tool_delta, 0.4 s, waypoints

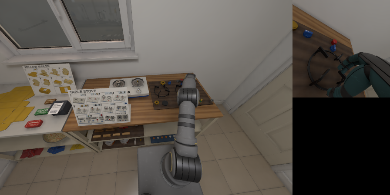R 352 616 655, 0 100 0, 51 0 86, 46, tips 13 10 105, 20 69 105, 6 68 105. Base. Head -6 49. Camera 755, 0 75 66, 100 0 0

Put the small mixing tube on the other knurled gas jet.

R500500500500500500501t500499500i500500500m500500500 B460388500
